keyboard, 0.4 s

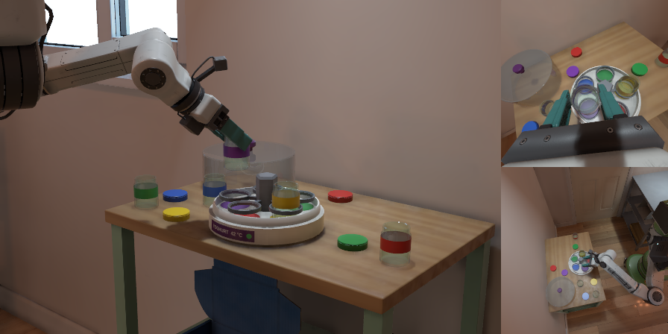R -28 293 1327, 65 67 37, 50 0 -87, 51. Camera 469, 0 25 97, 100 0 0

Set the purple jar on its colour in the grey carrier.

> a2 f29 w2 x11
